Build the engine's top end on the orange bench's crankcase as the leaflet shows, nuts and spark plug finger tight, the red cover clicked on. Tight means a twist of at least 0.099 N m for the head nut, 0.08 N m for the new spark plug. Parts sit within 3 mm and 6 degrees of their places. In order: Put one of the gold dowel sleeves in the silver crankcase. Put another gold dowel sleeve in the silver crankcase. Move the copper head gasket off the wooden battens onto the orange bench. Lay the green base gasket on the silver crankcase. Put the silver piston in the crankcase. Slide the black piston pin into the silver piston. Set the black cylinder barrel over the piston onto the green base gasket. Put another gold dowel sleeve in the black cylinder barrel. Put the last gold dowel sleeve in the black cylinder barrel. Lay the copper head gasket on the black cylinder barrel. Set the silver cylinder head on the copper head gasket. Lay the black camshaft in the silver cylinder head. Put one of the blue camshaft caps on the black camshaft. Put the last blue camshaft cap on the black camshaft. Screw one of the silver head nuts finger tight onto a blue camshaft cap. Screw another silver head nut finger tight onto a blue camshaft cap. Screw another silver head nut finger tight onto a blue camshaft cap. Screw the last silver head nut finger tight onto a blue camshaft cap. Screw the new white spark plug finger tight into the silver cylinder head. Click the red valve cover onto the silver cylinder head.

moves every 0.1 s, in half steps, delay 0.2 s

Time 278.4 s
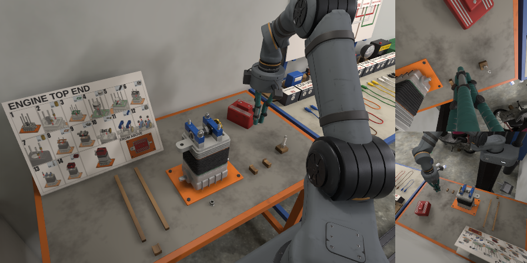C540 R558635430500600501560499580012e561533378

R430436460496432498500
R430436460498432499500
R431434458498432499500
R431432458498432499500
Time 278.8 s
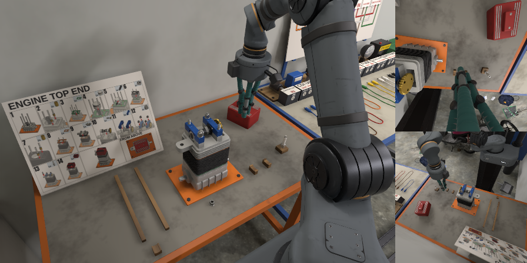C540 R541620420501600500507500600011e554523368

R430436460497432501500
R426444459496430500500
R422454457498426499500
R417472455498420499500
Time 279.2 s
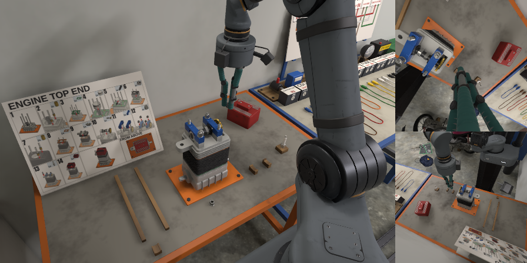C540 R526605411500600500457500590011e548517359

R415488450498418499500
R418506453498420499500
R427518457498428499500
R446522469499446502500
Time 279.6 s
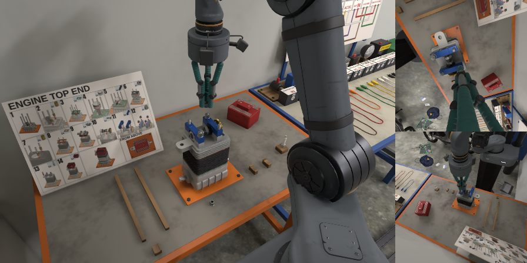C540 R508600401501600500414501551012e540515354

R465518479499466502500
R487510490499484502500
hold
hold
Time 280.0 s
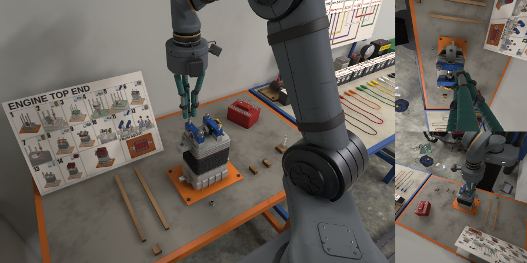C540 R497604395502600500401502517012e533516352

R500500500500500500500
R500504500
R502510501502500501500
R502512501
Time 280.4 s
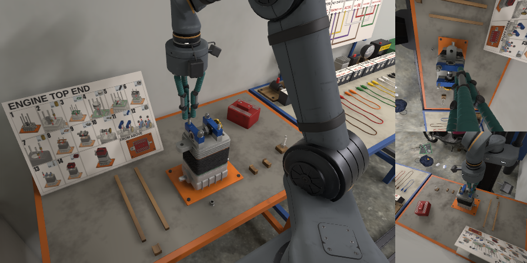C540 R497605395501600500401501516012e533516352

R503510499
R500510500
R500512500
R500500500
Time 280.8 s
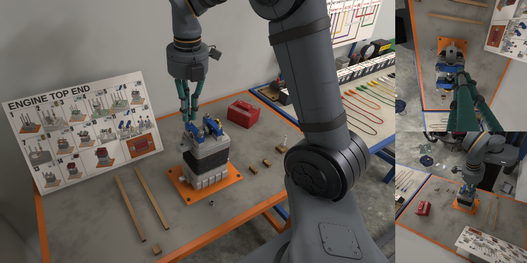C540 R498607395501600500401501517012e533516352

hold
hold
hold
hold
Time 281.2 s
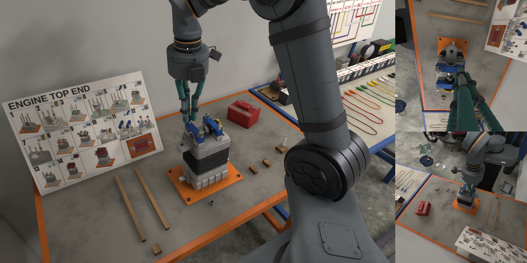C540 R498607395501600500401501517012e533516352

hold
R497502501
hold
R497504501
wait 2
R498502504
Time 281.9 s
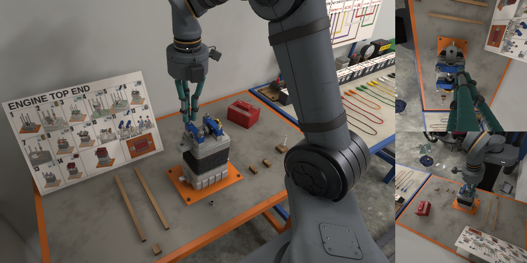C540 R498607395501600500401501517011e533516352

R499500502
hold
R500500500
R498500499
hold
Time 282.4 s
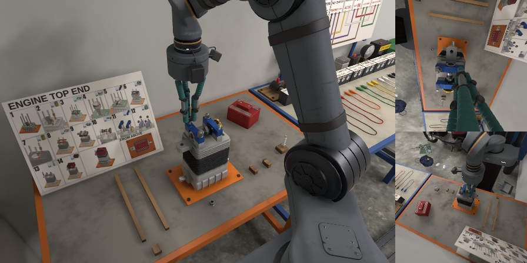C540 R498608395501600500401501517012e533516352

R496500498
hold
hold
R497500501
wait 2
R497504501
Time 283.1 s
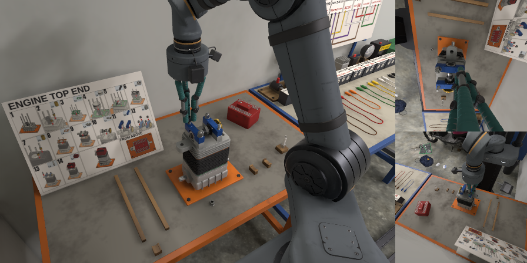C540 R498608395501600500401501517012e533516352

R497508501
R497512501
R497512501
R497510501
R500500500
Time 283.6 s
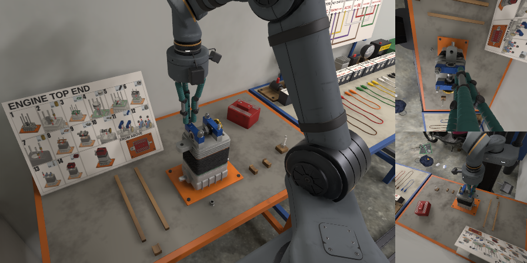C540 R498609395501600500401501516012e533516353

R497500501
hold
hold
hold
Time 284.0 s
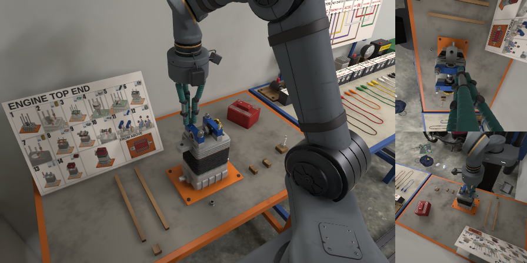C540 R498610395501600500401501517012e533516353

hold
R497500501500546500500
R497500501502594501500
R497500501502612501500
R497500501502612501500
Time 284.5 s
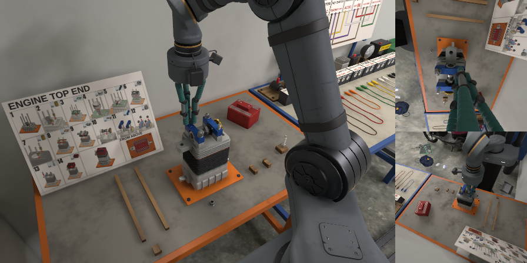C540 R498610395501600500404501529012e533516353

R497500501500614500500
R497500501500614500500
R497500501502614501500
R497500501503612499500
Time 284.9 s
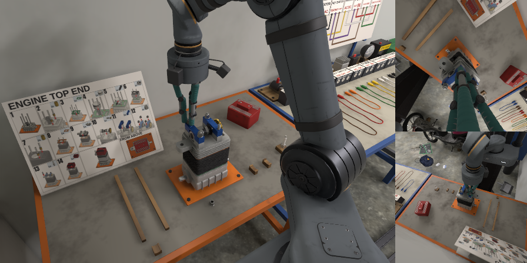C540 R498610395501600500457501590012e532516353

R497500501503612499500
R497500501502614501500
R497500501502614501500
R497500501502614501500
